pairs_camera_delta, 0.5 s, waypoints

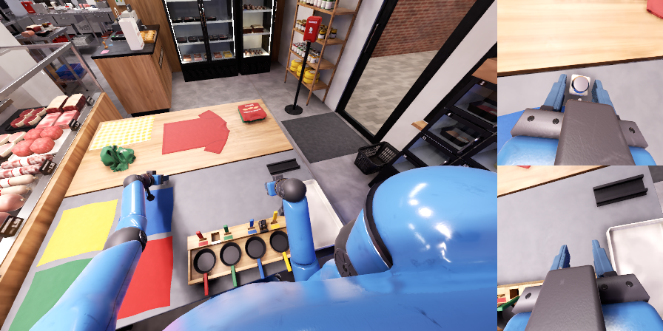R 104 86 728, -14 5 99, 97 -18 15, 43. L -489 68 934, 1 -3 100, 100 1 -1, 49. Base. Camera 820, 0 -64 -77

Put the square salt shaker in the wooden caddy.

R: position x=+0 y=+0 z=+0 | L: position x=+0 y=+0 z=+3 grip=-40 | base forward=+0 left=+0 turn_left=+0.0
